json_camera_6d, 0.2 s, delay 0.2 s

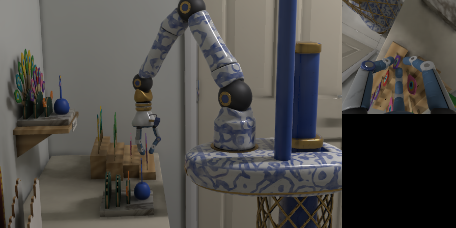R -96 135 1868, 3 100 9, -100 4 -7, 22, tips 0 -20 147, 16 9 147, -16 9 147. Base. Camera 1394, -1 -98 -20
{"arm": {"position": [-0.096, 0.135, 1.868], "rotation": [0.074, 0.090, -0.993, -0.997, 0.039, -0.071], "gripper": 0.022, "thumb": [0.000, -0.020, 0.147], "index": [0.016, 0.009, 0.147], "middle": [-0.016, 0.009, 0.147]}, "base": [0.000, 0.000, 0.000]}

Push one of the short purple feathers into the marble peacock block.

{"arm": {"position": [-0.093, 0.153, 1.872], "rotation": [0.074, 0.091, -0.993, -0.997, 0.038, -0.070], "gripper": 0.006, "thumb": [0.000, -0.013, 0.147], "index": [0.008, 0.005, 0.147], "middle": [-0.008, 0.004, 0.147]}, "base": [0.000, 0.000, 0.000]}
